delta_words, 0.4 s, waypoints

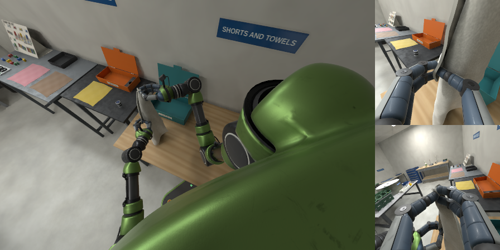R -211 430 426, -98 9 17, 19 18 97, 0, tips 0 -7 142, 12 7 144, -12 5 144. L -274 642 395, -35 27 90, 93 3 36, 0, tips 0 5 141, 12 -8 144, -12 -6 144. Base. Head -35 60. Camera 935, 0 87 50, 100 0 0

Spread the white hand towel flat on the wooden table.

R left 1 up 3 away 1t500520488i500484492m500485492 L left 28 up 21 near 28 tipnear 2 cw 3 tipleft 10t500481489i500517492m500515492 B500500500 E500500
